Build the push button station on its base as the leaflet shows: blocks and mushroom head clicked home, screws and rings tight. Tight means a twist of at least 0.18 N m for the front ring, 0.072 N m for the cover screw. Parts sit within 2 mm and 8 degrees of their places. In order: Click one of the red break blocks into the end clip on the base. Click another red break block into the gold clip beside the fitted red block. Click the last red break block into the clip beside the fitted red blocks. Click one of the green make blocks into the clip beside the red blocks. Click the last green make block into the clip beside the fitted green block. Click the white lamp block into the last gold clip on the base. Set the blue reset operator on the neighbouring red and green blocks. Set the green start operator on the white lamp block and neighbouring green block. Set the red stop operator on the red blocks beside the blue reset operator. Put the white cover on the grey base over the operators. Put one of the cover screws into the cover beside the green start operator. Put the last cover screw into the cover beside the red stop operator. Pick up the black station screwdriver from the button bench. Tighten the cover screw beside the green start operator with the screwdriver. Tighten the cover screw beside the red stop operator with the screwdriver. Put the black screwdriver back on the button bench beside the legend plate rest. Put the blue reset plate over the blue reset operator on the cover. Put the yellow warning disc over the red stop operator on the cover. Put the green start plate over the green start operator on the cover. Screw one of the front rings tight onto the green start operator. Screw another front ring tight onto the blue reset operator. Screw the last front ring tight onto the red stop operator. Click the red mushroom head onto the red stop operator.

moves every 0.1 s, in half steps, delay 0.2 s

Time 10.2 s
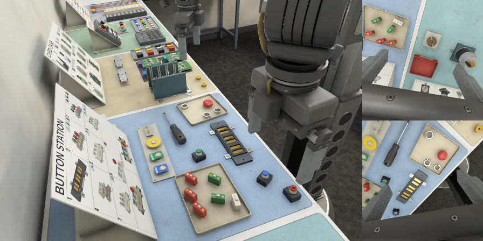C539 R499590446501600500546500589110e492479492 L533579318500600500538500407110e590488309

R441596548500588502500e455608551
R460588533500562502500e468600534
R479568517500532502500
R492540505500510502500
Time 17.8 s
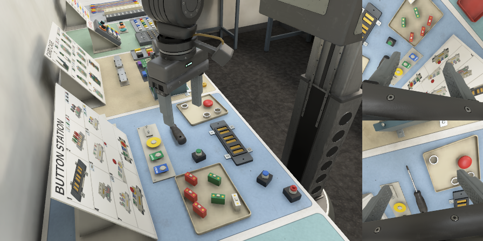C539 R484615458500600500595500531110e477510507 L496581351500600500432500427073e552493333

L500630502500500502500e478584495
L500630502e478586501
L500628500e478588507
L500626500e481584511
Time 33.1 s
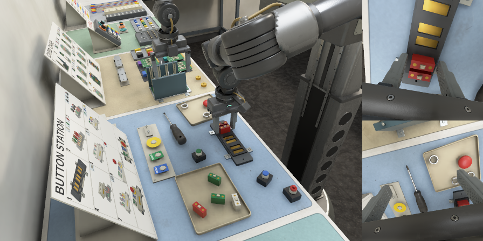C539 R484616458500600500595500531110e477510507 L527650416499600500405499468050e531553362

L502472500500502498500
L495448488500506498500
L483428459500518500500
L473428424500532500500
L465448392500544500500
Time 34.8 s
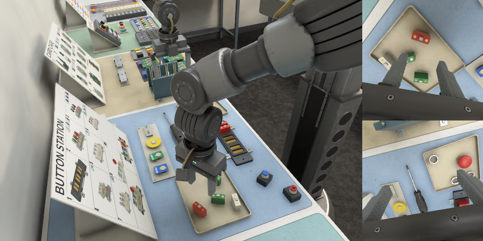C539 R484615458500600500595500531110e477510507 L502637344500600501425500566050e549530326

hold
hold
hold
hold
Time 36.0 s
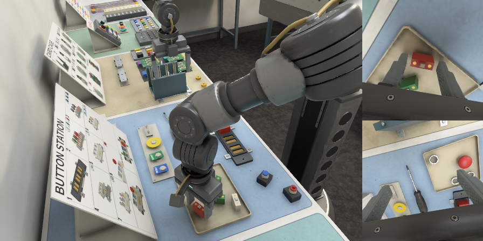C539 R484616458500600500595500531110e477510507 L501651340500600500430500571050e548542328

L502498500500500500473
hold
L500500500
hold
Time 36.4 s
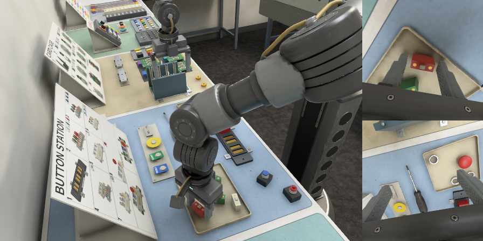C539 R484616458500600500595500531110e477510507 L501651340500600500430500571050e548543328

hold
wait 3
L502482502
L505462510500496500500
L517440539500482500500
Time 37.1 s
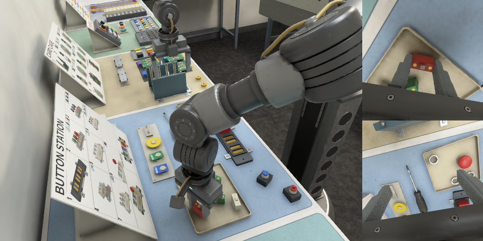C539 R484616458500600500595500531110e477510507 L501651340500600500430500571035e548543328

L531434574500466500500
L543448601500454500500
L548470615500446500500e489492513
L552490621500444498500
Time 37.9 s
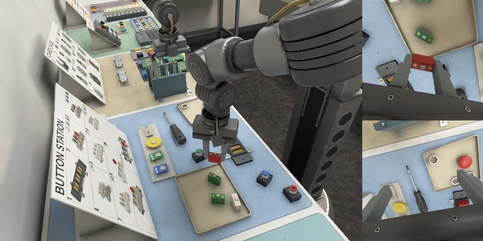C539 R484616458500600500595500531110e477510507 L515637375500600500403500523035e546537329

L552510621502444500500e452518585
L545522605502450500500e454510589
L536532584500460498500
L521532549500474498500
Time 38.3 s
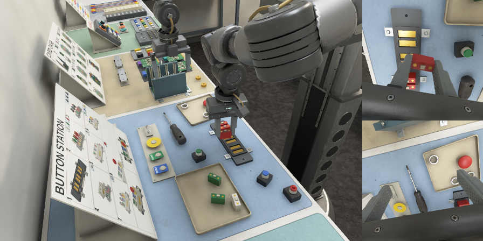C539 R484616458500600500595500531110e477510507 L525638397499600500401499488035e537543343

L509530519
L502524500
L502520498
hold
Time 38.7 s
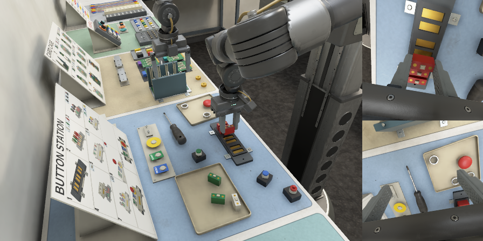C539 R484616458500600500595500531110e477510507 L529644409500600500405500469035e532548355

L500504502
hold
L500500500
hold
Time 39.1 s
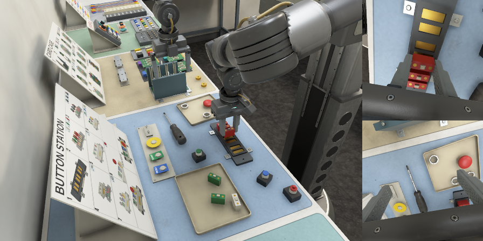C539 R484616458500600500595500531110e477510507 L529647409500600500405500469035e533550355

hold
L500502500
L500506500
L500514500
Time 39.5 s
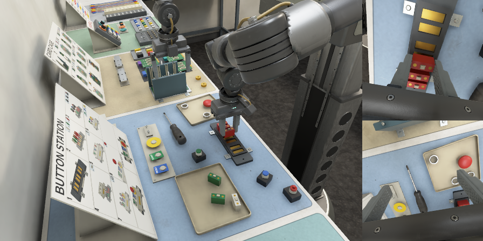C539 R484616458500600500595500531110e477510507 L529647408500600500405500469035e533550355

L500520498
L500522498
L500522498
L500522498
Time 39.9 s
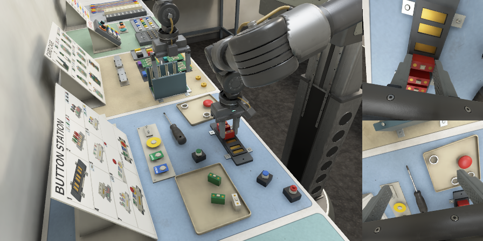C539 R484616458500600500595500531110e477510507 L529650408500600500405500469035e533552355

L500520498500500500500
L500510500
L500500500
L500498500
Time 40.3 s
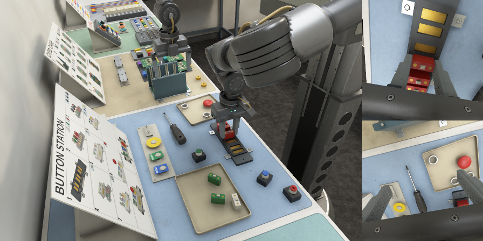C539 R484616458500600500595500531110e477510507 L529650408500600500405500469035e534553354

hold
L500496500
hold
hold
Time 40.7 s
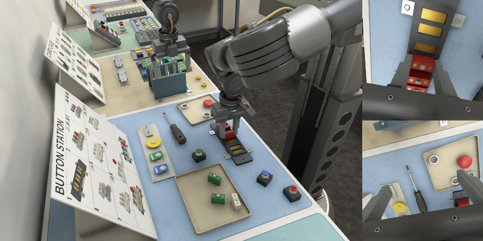C539 R484616458500600500595500531110e477510507 L529650408500600500405500469035e533553355

L500500500
hold
hold
hold
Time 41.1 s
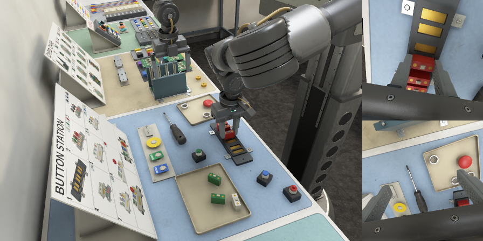C539 R484616458500600500595500531110e477510507 L529650408500600500405500469035e533553355

L500500500500500500515
hold
hold
hold
hold
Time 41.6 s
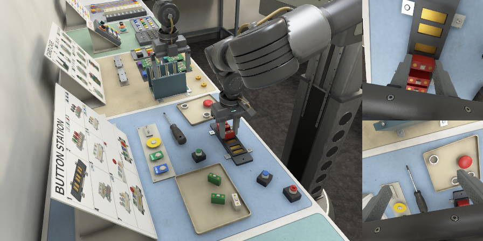C539 R484616458500600500595500531110e477510507 L529650408500600500405500469042e534553355

hold
L500494500
L500476500
L497458488500506500500
L485444461500522500500
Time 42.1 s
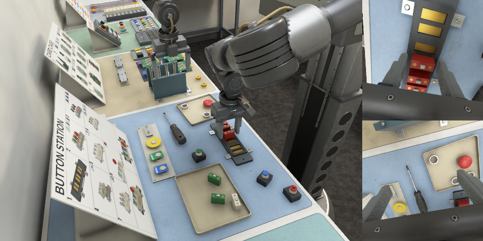C539 R484616458500600500595500531110e477510507 L529649408500600500405500469050e533552355

L475444432500540500500
L466462406500556500500
L458482389500564500500
L456496383500568500500e541462427
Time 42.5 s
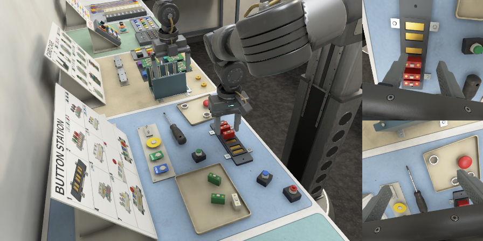C539 R484616458500600500595500531110e477510507 L526638399500600500401500488050e535543348

L456502387500568500500
L459510393500566500500
L464516406500556500500
L476522436500540500500
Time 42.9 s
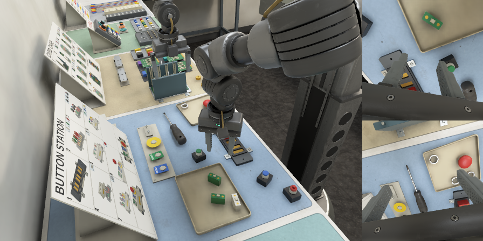C539 R484616458500600500595500531110e477510507 L517638376500600500406500534050e543536333

L488522467498522502500
L497514488
hold
L500498502500500500500
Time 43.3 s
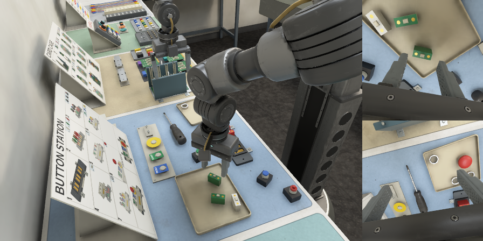C539 R484616458500600500595500531110e477510507 L513641364500600500417500556050e547536328

hold
hold
L500518500
L500536500
L502546500
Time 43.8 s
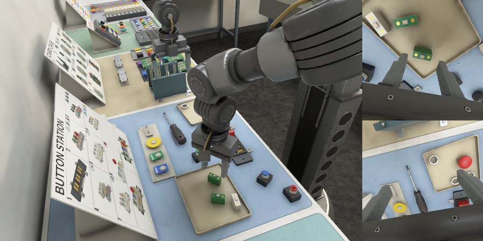C539 R484616458500600500595500531110e477510507 L513642364500600500417500556050e547536328

L500542500
L502528500
hold
hold
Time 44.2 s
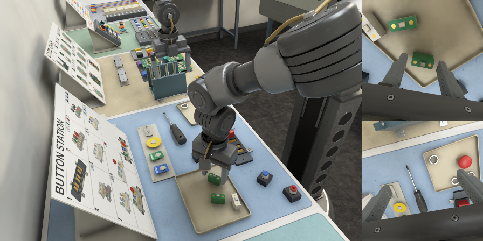C539 R484616458500600500595500531110e477510507 L513650364500600500417500556050e547542329

L500498502500500500473
hold
hold
hold
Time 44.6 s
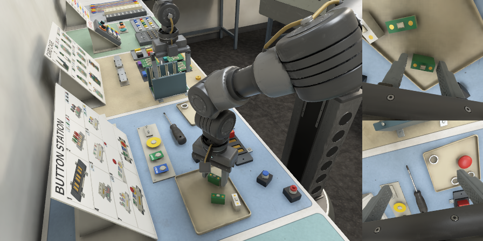C539 R484616458500600500595500531110e477510507 L513651364500600500417500556047e547543329

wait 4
L502484502500498500500
L505468510500494500500
L517454539500474500500e494472502
L533454572500454500500e485478515
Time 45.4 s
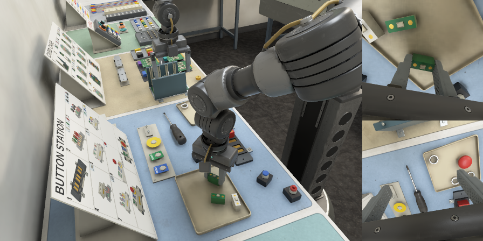C539 R484616458500600500595500531110e477510507 L513650364500600500417500556035e547543329

L545464597500438500500
L551484607500430498500
L552496611500426498500
L549502609500426498500
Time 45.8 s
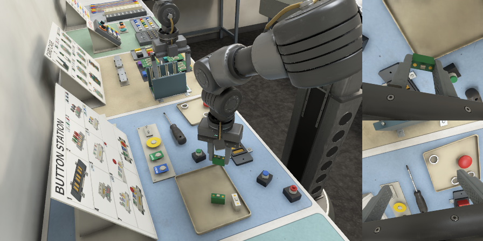C539 R484616458500600500595500531110e477510507 L519641376499600500405499531035e544539332

L545508595502436500500
L535514574502450500500
L521518543500470500500
L509520515
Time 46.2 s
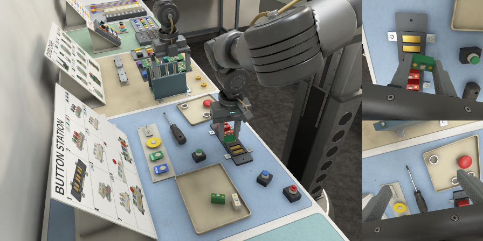C539 R484616458500600500595500531110e477510507 L527641396500600500401500487035e537546344

L502520502e498508506
L500518498
hold
L500504500
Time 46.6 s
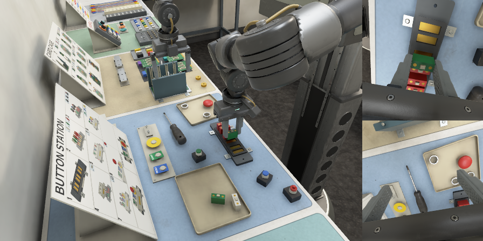C539 R484616458500600500595500531110e477510507 L531645404500600500405500469035e535550349

hold
hold
hold
L500502500
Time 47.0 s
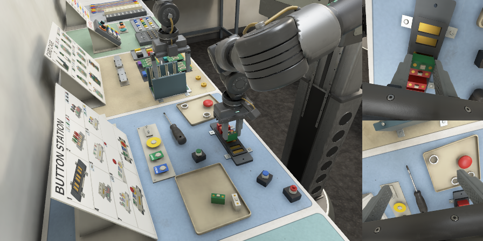C539 R484616458500600500595500531110e477510507 L531647404500600500405500469035e535551350

L500506500
L500512500
L500518500
L500522500
L500522500
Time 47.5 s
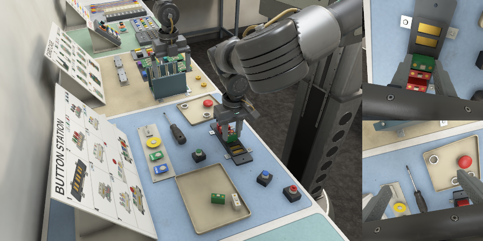C539 R484616458500600500595500531110e477510507 L531649404500600500405500469035e535552350

L500522500
L500520500
L500510500
L500500500
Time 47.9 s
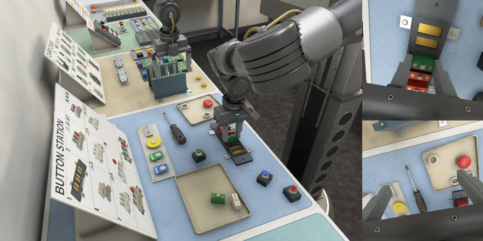C539 R484615458500600500595501531110e477510507 L531650404500600500405500469035e536553350

L500496500
hold
hold
hold
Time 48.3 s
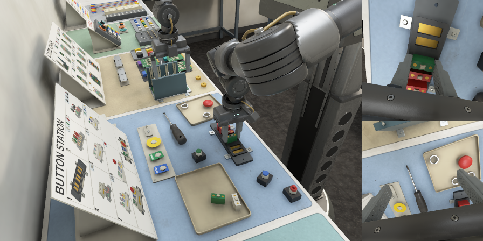C539 R483616458500600500595500531110e477511507 L531650404500600500405500469035e536553350

hold
L500500500
hold
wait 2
L500500500500500500515
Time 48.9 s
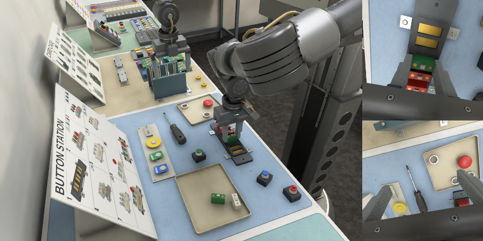C539 R484616458500600500595500531110e477510507 L531650404500600500405500469035e536553350

hold
hold
hold
hold
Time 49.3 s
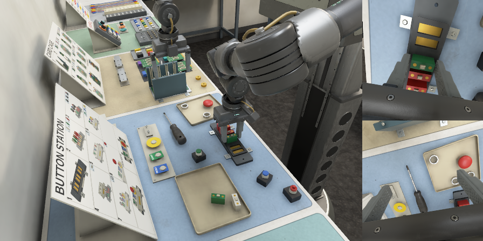C539 R484616458500600500595500531110e477510507 L531650404500600500405500469049e536553350

hold
L500494500
L502476500
L497456490500502500492
L488440465500508500500
L477440433500516500500
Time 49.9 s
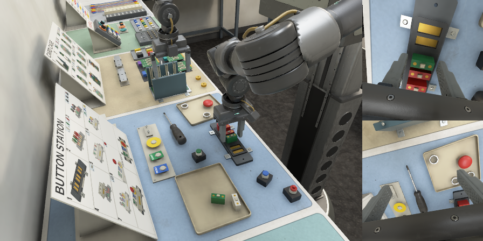C539 R484616458500600500595500531110e477510507 L531648404500600500405500469050e536552350

L472456406500524500500
L466476388500528500500
L464490382500530500500e553468420
L462496382500530500500e550474434
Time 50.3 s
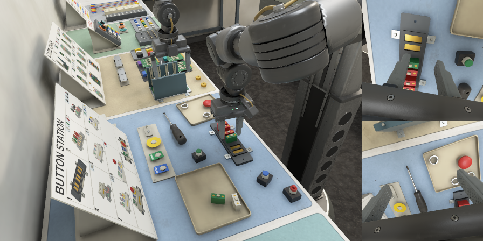C539 R484616458500600500595500531110e477510507 L528637395500600500403500477042e540542339

L462500384500530500500e548480443
L464506386500530500500e543488453
L466516390500528500500e536494464
L470524406500524500500e523500478
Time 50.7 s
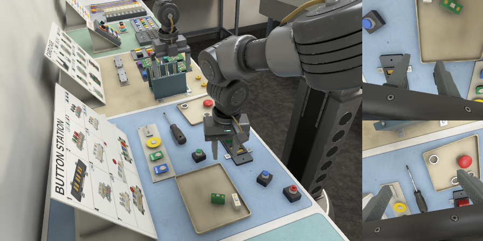C539 R484615458500600500595500531110e477510507 L520635368500600500400500500042e550536324

L480530437498516500500
L490526469498508502500
L497514490
hold
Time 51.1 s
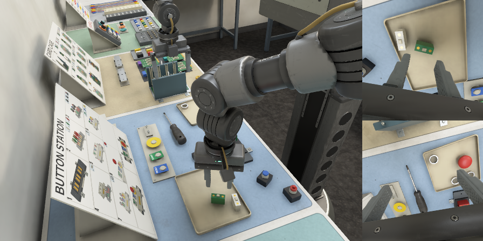C539 R484616458500600500595500531110e477510507 L514640349501600500401500517042e555536319

hold
hold
L500518500500502500500
L502536500
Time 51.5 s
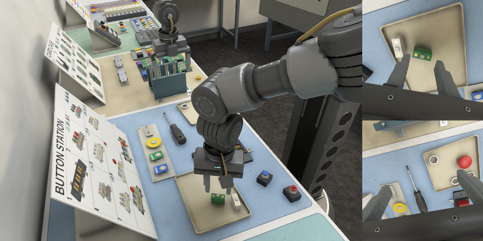C539 R484616458500600500595500531110e477510507 L514642347500600500402500518042e556537319

L502548502
L502544500
L500526500
L500508500
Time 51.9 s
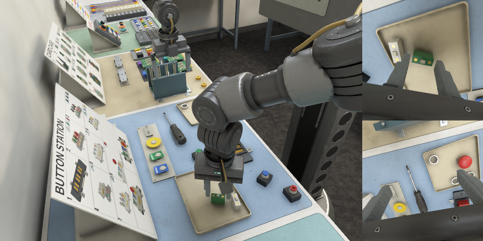C539 R484616458500600500595500531110e477510507 L514648347500600500402500519042e555542320

hold
L500500502500500500481
hold
L500500500
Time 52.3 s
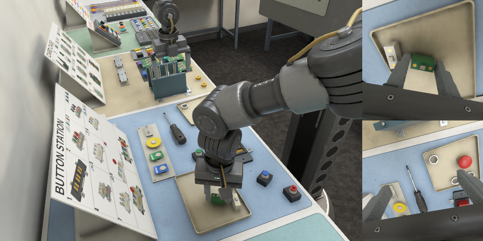C539 R484616458500600500595500531110e477510507 L514651347500600500402500519042e555544321

hold
hold
hold
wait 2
L500482500
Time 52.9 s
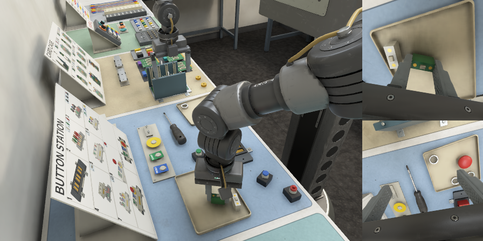C539 R484616458500600500595500531110e477510507 L514651347500600500402500519035e555544321

L502462506500498500500
L512440531500490500500
L526434562500482500500
L538448594500474498500e481474515
L546470611500468498500e466492532
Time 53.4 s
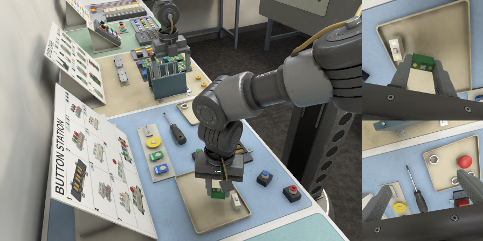C539 R484616458500600500595500531110e477510507 L515644350500600500401500516035e555540320

L548488619500466498500e459510543
L550498621502464500500e454520555
L548504619502464500500
L546510613500466498500
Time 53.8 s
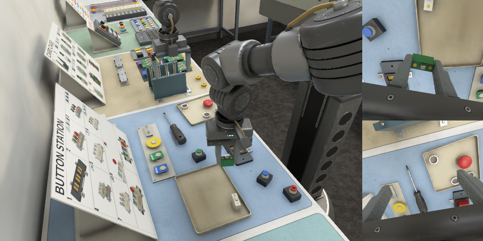C539 R484616458500600500595500531110e477511507 L523637371500600500400500495035e550538325

L536516588500474498500
L526522558500482500500
L512524527
L504524506
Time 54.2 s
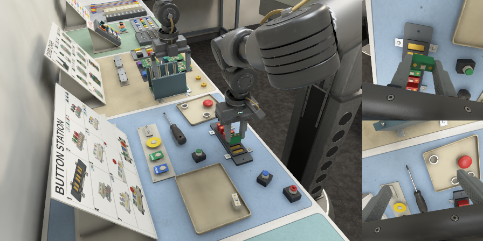C539 R484616458500600500595500531110e477510507 L532639393500600500404500473035e539544339

L500522498
L502520500
L500518500
L500516500
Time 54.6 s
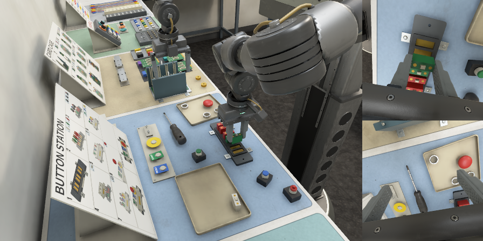C539 R484616458500600500595500531110e477510507 L533644396500600500405500469035e539549342

L500512500
hold
hold
hold
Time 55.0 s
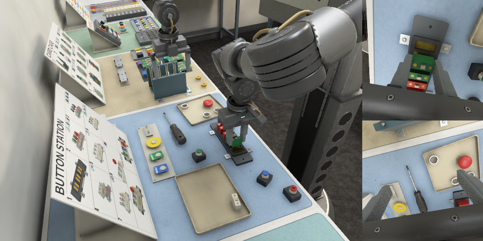C539 R484616458500600500595500531110e477510507 L533647397500600500405500469035e539551342

hold
L500502500
L498506500
L500514500
L500520500
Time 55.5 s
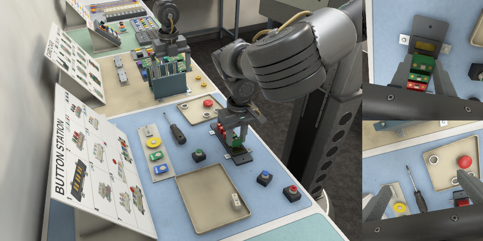C539 R484616458500600500595500531110e477510507 L533647397500600500405500469035e539551342

L500522500
L500522500
L500522500
L500520500
